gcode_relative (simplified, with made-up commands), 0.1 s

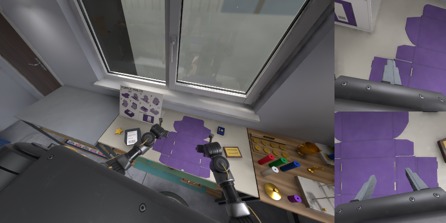R 519 -87 96, 39 9 -92, 25 -97 0, 75. L 540 225 92, 48 4 -88, 6 -100 -1, 0. Base. Camera 122 28 863, 62 24 -74, 36 -93 0

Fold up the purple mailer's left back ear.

T1 G91 G1 X3.3 Y12.0 Z-16.1 A-0.3 B1.4 C1.6 S75.0
T2 G91 G1 X12.9 Y-0.3 Z-16.0 A0.4 B-0.3 C-0.2 S0.0
